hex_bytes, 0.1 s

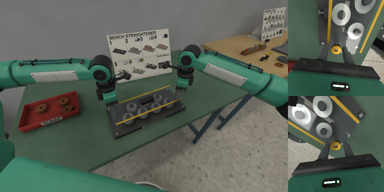R 178 431 430, 0 100 0, 29 0 96, 42. L -145 432 342, -1 100 -1, 38 0 -92, 42. Camera 528, 0 72 69, 100 0 0

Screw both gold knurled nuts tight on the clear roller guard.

8008008007F68015559EB8008077FE80380C5569E5
